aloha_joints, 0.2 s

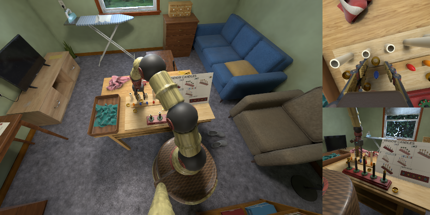R joints -5 34 27 76 1 42 34, 685 54 75, 0 1 -100, -50 -87 -1, 52. Torso joints 249. Camera 41 162 925, 46 -24 -86, -45 -89 0
[-0.079, 0.597, 0.479, 1.330, 0.010, 0.727, 0.594, 0.39, 0.249]

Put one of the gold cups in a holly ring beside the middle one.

[-0.079, 0.634, 0.490, 1.312, 0.011, 0.697, 0.594, 0.39, 0.249]
